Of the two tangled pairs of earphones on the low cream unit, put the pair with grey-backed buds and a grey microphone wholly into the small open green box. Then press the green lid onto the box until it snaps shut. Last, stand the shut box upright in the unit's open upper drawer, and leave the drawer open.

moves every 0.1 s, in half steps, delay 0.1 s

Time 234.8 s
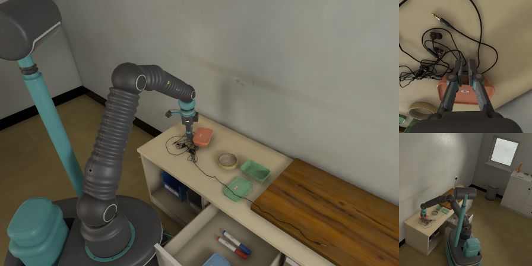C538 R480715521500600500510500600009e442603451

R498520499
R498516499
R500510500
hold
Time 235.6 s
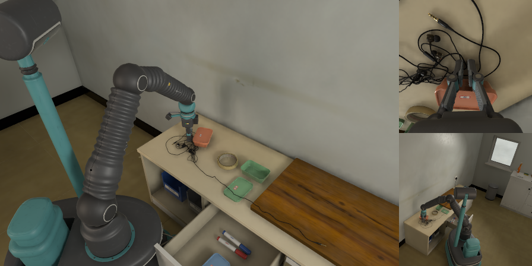C538 R480718521500600500510500600003e443604452

hold
hold
hold
hold
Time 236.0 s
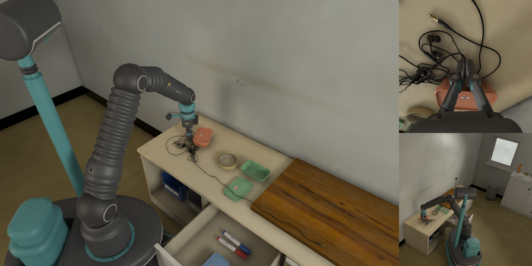C538 R480719521500600500510500600001e443604452

hold
R498494509
R497486520
R495486526
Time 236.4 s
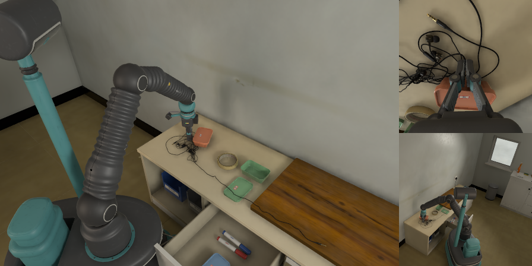C538 R480718522500600500510500600001e443604452

R496492525
R496498515
hold
hold
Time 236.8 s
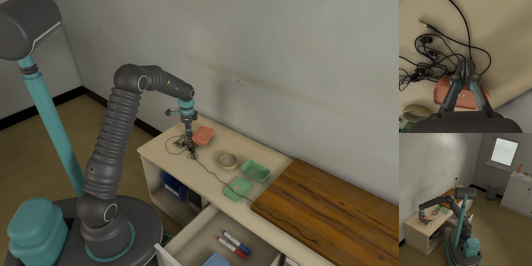C538 R479716527500600500510500600001e442606454

hold
R500498500
hold
hold
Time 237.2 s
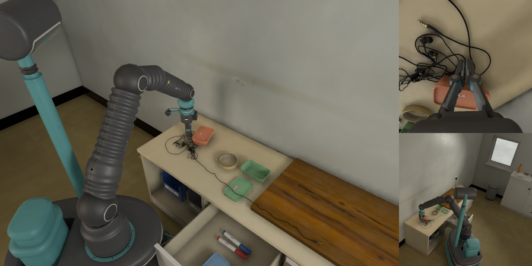C538 R479716527500600500510500600001e442606454

R500500503500514500500
R501500506500530500500
R501500506500540500500
R499498504500546500500
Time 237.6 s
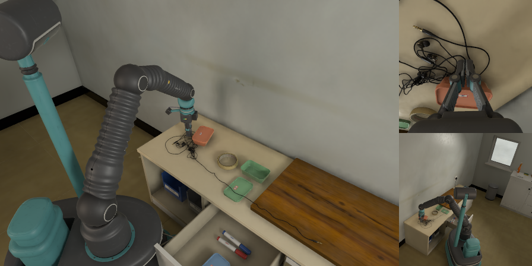C538 R479716527500600500524500597001e442606455

R501498506500552500500
R501500508500556500500
R502500507500558500500
R502500504500558500500
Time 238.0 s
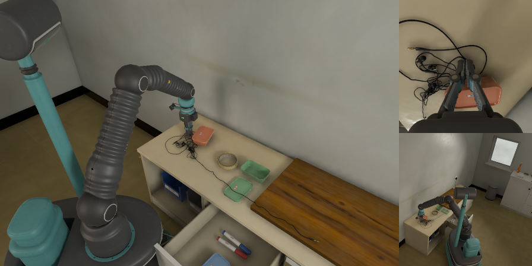C538 R479716529500600500559500581001e442607456

R502500504500556500500
R504500505500550500500
R504500505501542498500
R503500502501536498500
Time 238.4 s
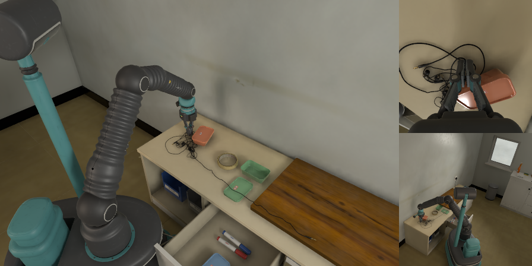C538 R480716530500600500585500553001e443607456

R502504501500522500500
R500508500500508500523
R500508500
hold
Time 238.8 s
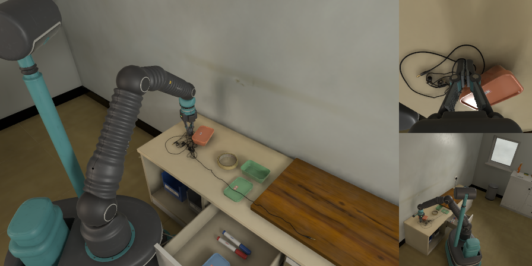C538 R480717530500600500591500541001e443608457

R500500500
hold
hold
hold
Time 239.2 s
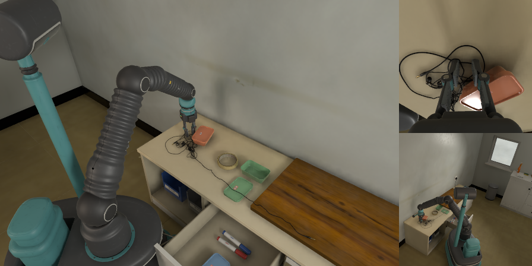C538 R480718530500600500591500541024e443608457

hold
R500498500
R497486500
R494474501
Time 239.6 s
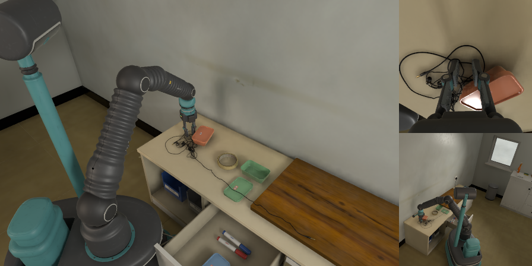C538 R480717530500600500591500541024e443608457

R493470500
R494472498500504500526
R494482495500520500500
R492492494502540501500
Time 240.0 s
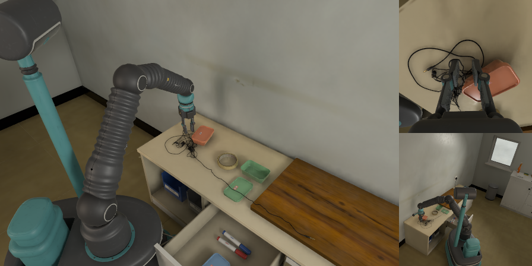C538 R479711530501600500592500539024e442606455

R490496490502558501500
R490494487500568500500
R490494487500564500500
R492496491500554500500
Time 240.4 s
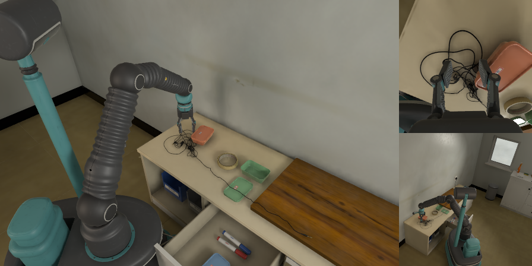C538 R477711528500600500600500497050e440604453

R496498495500532500500
R498500499
hold
hold
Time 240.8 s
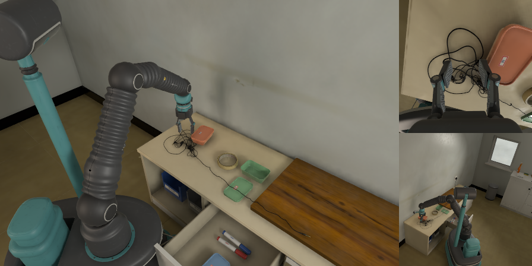C538 R476710527500600500598500478050e440603452

R496500499500492500500
R493500500500482500500
R488500499500474500500
R487500497500470500500
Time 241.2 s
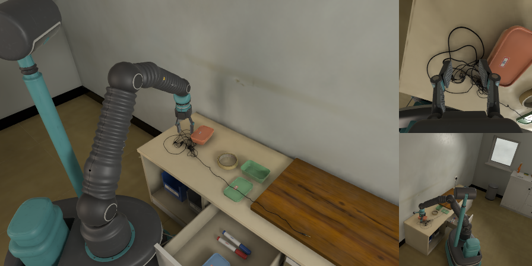C538 R475710527500600500599500487050e439603452

R487500497500466500500
R487500497500464500500
R484502498499464502500
R484502498499466502500
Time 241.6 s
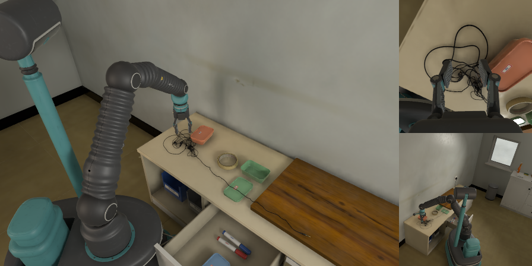C538 R472710526500600500599500511050e438602451

R484502498500466500500
R487500497500466500500
R487500497500466500500
R484502498500466500500
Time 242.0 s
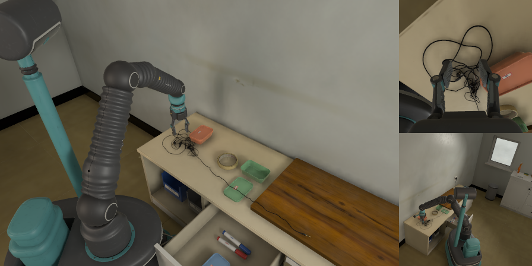C538 R469711526500600500593500536050e436601451

R484500498500466500500
R486500499500466500500
R487500497500466500500
R487502497500468500500
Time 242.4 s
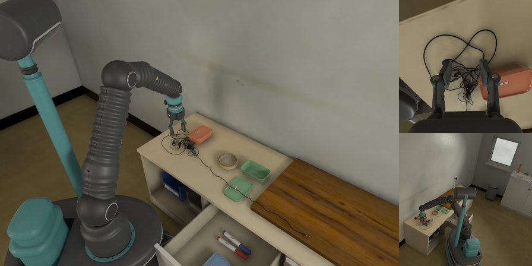C538 R466711526500600500582500558050e435601451

R488500499500474500500
R493500500500482500500
R496500499
hold
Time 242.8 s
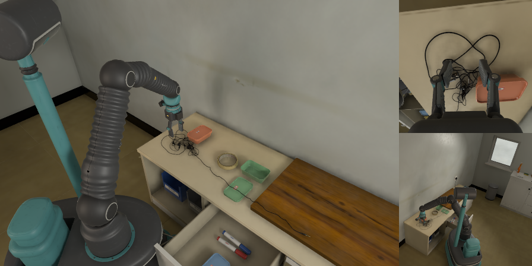C538 R464711525501600500571500571050e434600450

hold
hold
hold
R510494497
R516486495
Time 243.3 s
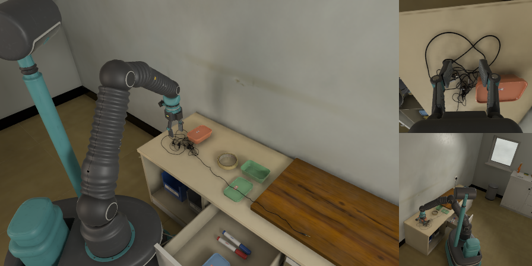C538 R463711525501600500571500571050e434600450

R506478492
R490476490
R476482489500498500500
R470494490
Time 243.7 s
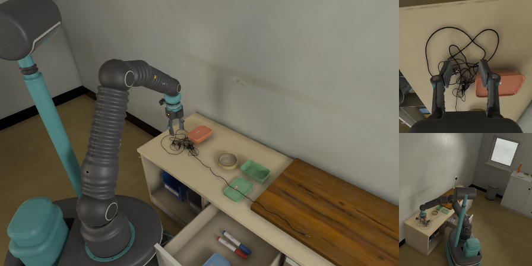C538 R464708524500600500571500571050e433598448

R479500494
R492500497
hold
hold
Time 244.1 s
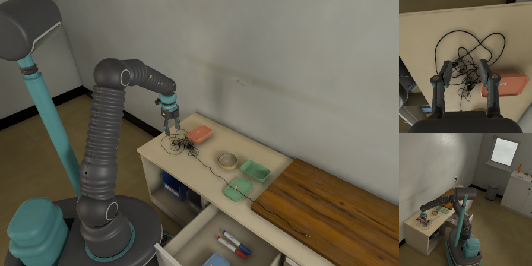C538 R460707522501600500570500571050e431597446

R500502500500474500460
R498504499500448500500
R497504498500434500500
R497502498500428500500
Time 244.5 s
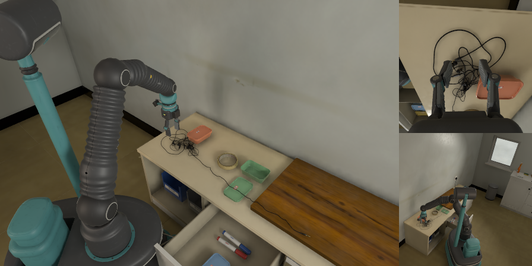C538 R460707522500600500556500583050e431597446

R497504498500420500500
R497506498499412502500
R497506498499404502500
R497506498500398500500
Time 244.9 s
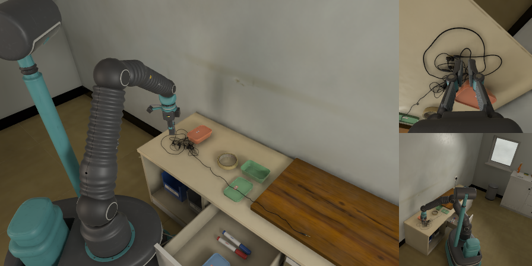C538 R459708522500600500502500600010e431597446

R497506498500392500500
R495506496500388500500
R495508496500386500500
R496506499500386500500
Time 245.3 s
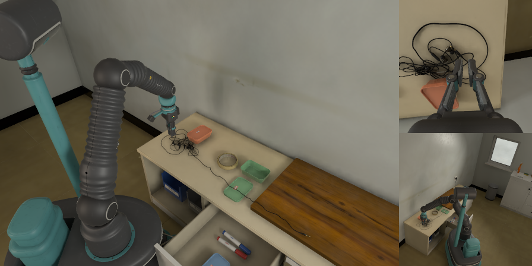C538 R459710521500600500431500573010e431597447

R496506499500388500500
R497506498500394500500
R497506498500400500500
R497506498500408500500
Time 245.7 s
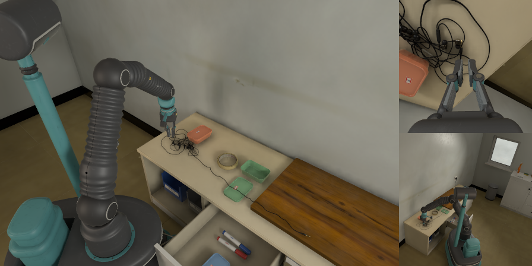C538 R458711521500600500400500501010e431597447

R497504498500416500500
R497504498500422500500
R497504498500430500500
R497506498500438500500
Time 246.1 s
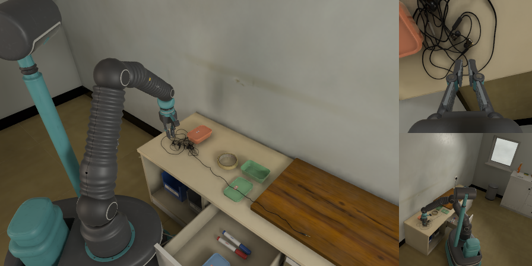C538 R457712521500600500419500442010e431597447

R498512499500462500500
R500518500500486500500
R500520500
R500520500500500500490
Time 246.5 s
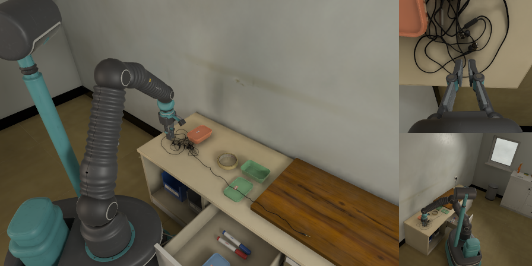C538 R457715520500600500439500421010e431598448

R500512500
R500504500
hold
hold
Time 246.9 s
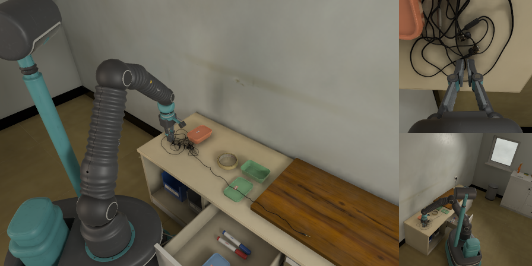C538 R457718520500600500439500421001e431599449

hold
hold
hold
hold
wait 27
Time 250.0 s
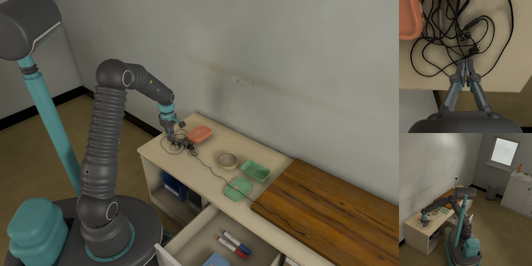C538 R457718520500600500439500421001e431599449

hold
hold
hold
hold
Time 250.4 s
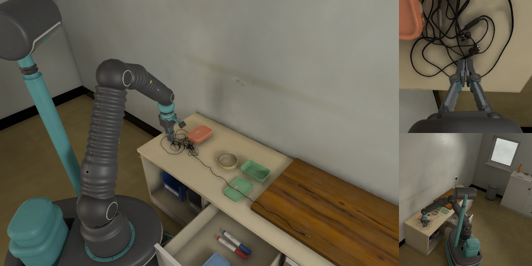C538 R457718520500600500439500421001e431599449

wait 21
R500500500500504500500
R499498502500518500500
R498498503500536500500
R498498506500548500500
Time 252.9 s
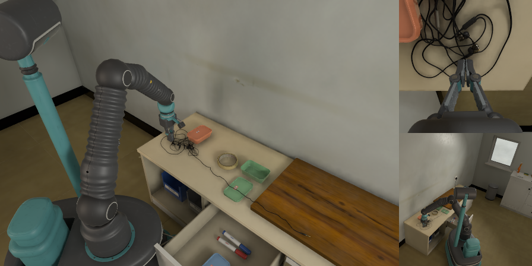C538 R457717521500600500432500426001e431599450

R497498508500552500500
R497498508500556500500
R497498508500560500500
R497498510500566500500
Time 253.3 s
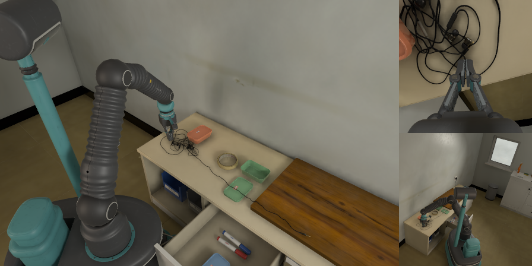C538 R456717522500600500409500458001e431599450

R496498512500572500500
R496498512500576500500
R497498510500580500500
R497498510500582500500
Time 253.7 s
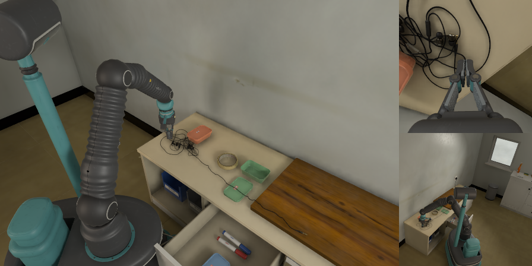C538 R455717525500600500400500510001e431600451

R497500510500584500500
R499500512500584500500
R499498512500582500500
R499498512501578498500
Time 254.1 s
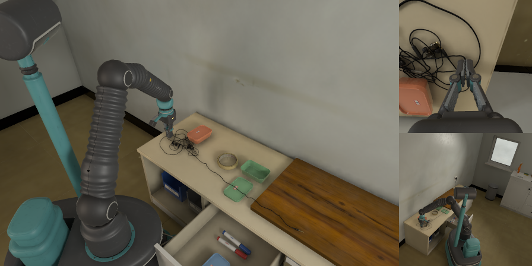C538 R455717527500600500424500565001e431601453

R497500510501574498500
R497500510502568501500
R500500510502564501500
R500500510500560500500
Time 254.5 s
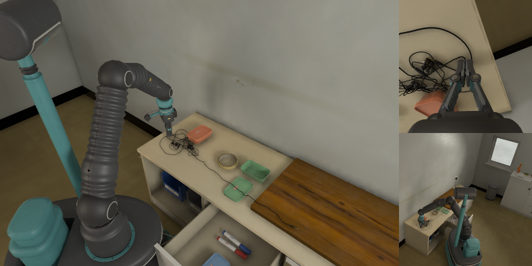C538 R454716529500600500467500594001e431602454

R498500509500554500500
R500500507500550500500
R501500506500544500500
R500500503500528500500
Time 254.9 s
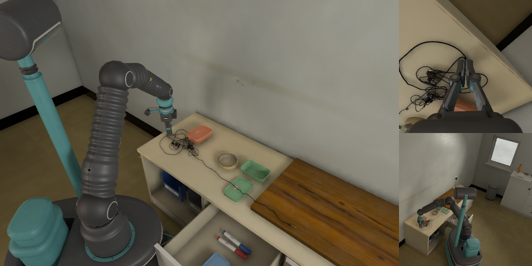C538 R454717531500600500505500600001e431603455

hold
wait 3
R500500500500500500511
hold
hold
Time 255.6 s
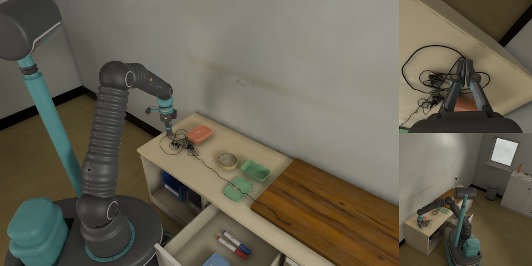C538 R454717531500600500513500599001e431603456

hold
hold
hold
R503492500
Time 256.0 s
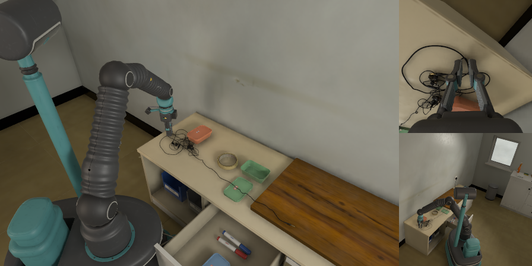C538 R454717531500600500513500599012e431603456

R507480500
R510474500
R508474499
R507482498500486500510
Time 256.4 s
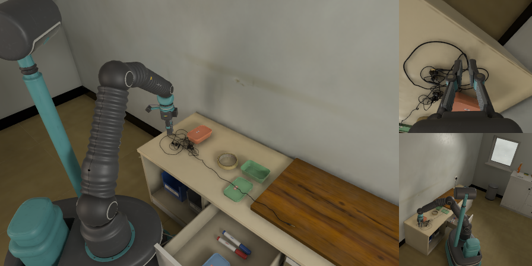C538 R456714531500600500513500599012e431602455

R504490495500462500500
R503498492500440500500
R502500491500428500500
R501500488500420500500
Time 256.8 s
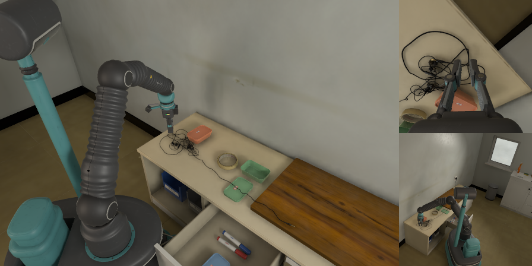C538 R457711531500600500489500599021e431601453

R501500488500412500500
R503500487500404500500
R503500487500396500500
R503500487500390500500
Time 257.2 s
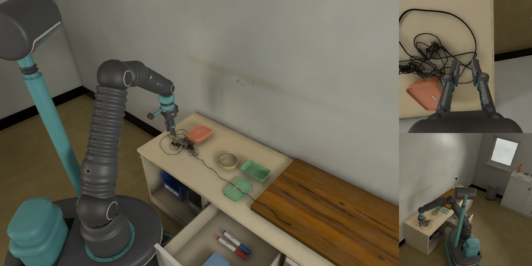C538 R457711528500600500432500574022e431600451

R503500487500390500500
R503500487500392500500
R501500486500398500500
R501500488500406500500
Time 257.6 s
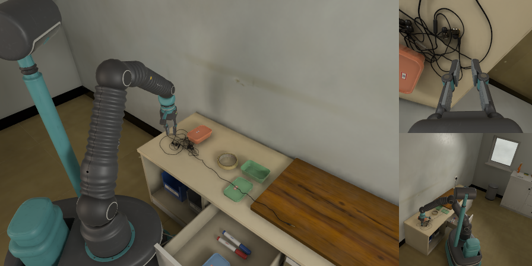C538 R458711525500600500400500504022e431599450

R501498488500414500500
R502500491500424500500
R502500491500432500500
R500500493500448500500
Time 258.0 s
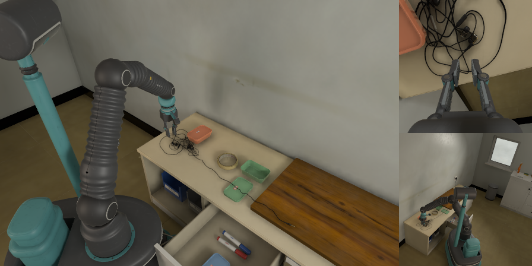C538 R458711523500600500417500444022e431598448

hold
R500500500500494500500
hold
hold
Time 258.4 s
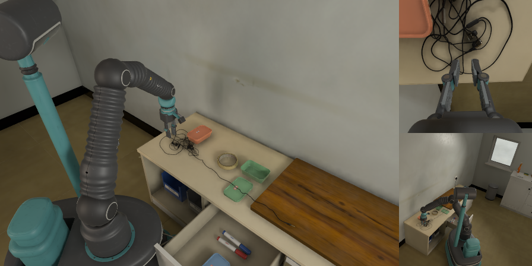C538 R458711522500600500432500426022e431598448

R500512507500500500488
R499522512
R498518509
hold
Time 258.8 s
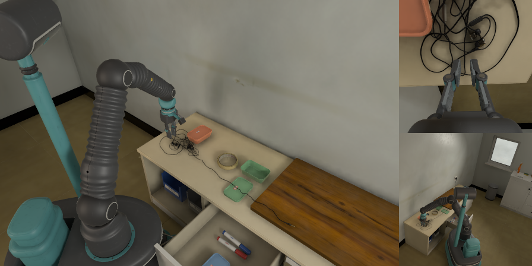C538 R458714524499600500432500426011e432599450

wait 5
R500502500
R500508500
R500514500
R500518500
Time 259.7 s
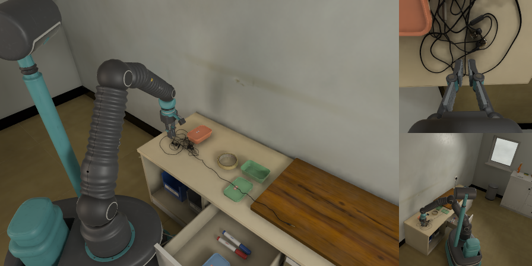C538 R458715524499600500432500426009e432600451

R500518500
hold
hold
R500500500501500498491
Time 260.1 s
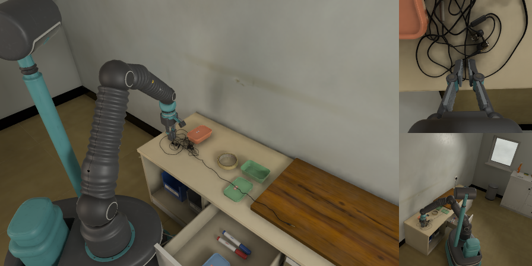C538 R458718524499600500432500426009e432601452

hold
R500500500500500500500
hold
hold
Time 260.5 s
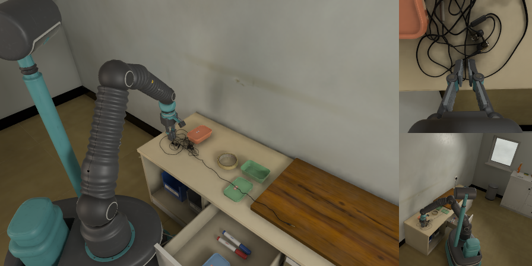C538 R458718524500600500432500426005e432601452

hold
hold
hold
R498498503500518500500
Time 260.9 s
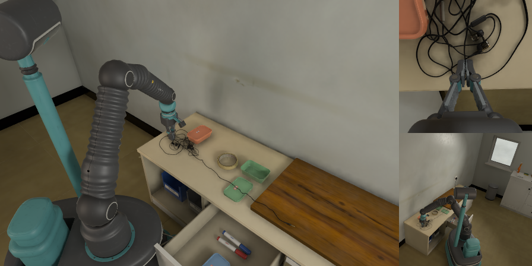C538 R458718524500600500432500426001e432601452

R494494508500536500500
R493494510500546500500
R491494511500548500500
R490496513500552500500
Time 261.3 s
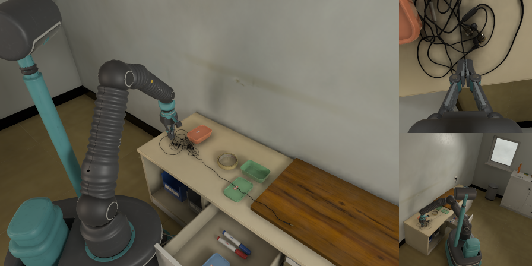C538 R457718525500600500418500442001e432601452

R489496514500556500500
R491496515500562500500
R488496519500566500500
R487498520500570500500
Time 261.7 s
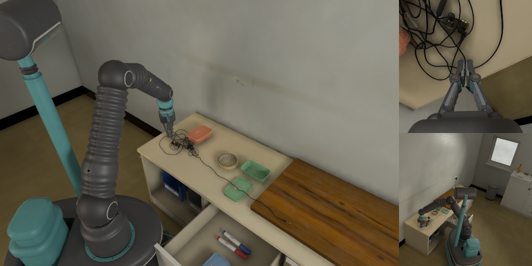C538 R455717528500600500402500479001e431602454

R485500519500574500500
R488500519500578500500
R488500519502578501500
R488502519502578501500
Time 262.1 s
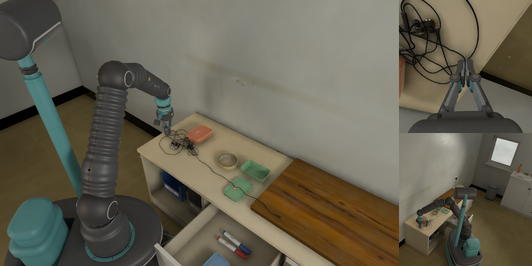C538 R452717533500600500405500532001e430603456

R487502520500576500500
R489500521500572500500
R488500519500570500500
R489500517500566500500
